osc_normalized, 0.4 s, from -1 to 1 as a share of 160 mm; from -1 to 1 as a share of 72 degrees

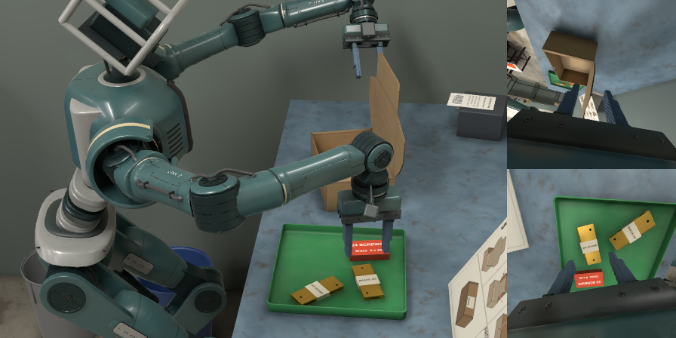R 489 -379 88, -1 0 -100, -100 -6 1, 61. L 604 187 194, -2 -71 -70, 100 -1 -2, 44. Base. Camera 204 -1674 1040, 5 86 -51, 100 -8 -4

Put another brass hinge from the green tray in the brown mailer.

[0.021, -0.033, -0.202, -0.005, -0.004, -0.002, -0.12, 0.000, 0.000, 0.000, 0.000, 0.000, 0.000, 0.20, 0.000, 0.000, 0.000]
